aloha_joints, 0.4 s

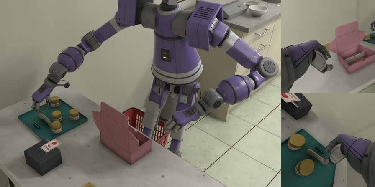R joints 26 52 -17 87 25 -54 27, 478 -461 90, -5 -20 -98, 98 -22 0, 17, tips 15 31 124, 24 63 126, 6 63 125, -10 40 66. L joints -11 61 -3 126 58 -24 14, 361 206 176, 15 -43 -89, -92 27 -29, 25, tips 15 -27 124, 23 -67 125, 6 -67 125, -10 -40 66. Torso joints 496. Base. Camera 1358 671 1054, -72 -44 -54, -54 84 2
[-0.190, 1.063, -0.056, 2.196, 1.012, -0.411, 0.251, 0.26, 0.015, -0.027, 0.124, 0.023, -0.067, 0.125, 0.006, -0.067, 0.125, -0.010, -0.040, 0.066, 0.455, 0.902, -0.305, 1.514, 0.443, -0.938, 0.476, 0.18, 0.015, 0.031, 0.124, 0.024, 0.063, 0.126, 0.006, 0.063, 0.125, -0.010, 0.040, 0.066, 0.496, 0.000, 0.000, 0.000]

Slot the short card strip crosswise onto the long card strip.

[-0.189, 1.062, -0.056, 2.195, 1.011, -0.411, 0.252, 0.26, 0.015, -0.027, 0.124, 0.023, -0.067, 0.125, 0.006, -0.067, 0.125, -0.010, -0.039, 0.066, 0.457, 0.867, -0.319, 1.472, 0.412, -0.905, 0.477, 0.18, 0.015, 0.031, 0.124, 0.024, 0.063, 0.125, 0.006, 0.063, 0.125, -0.010, 0.041, 0.066, 0.496, 0.000, 0.000, 0.000]
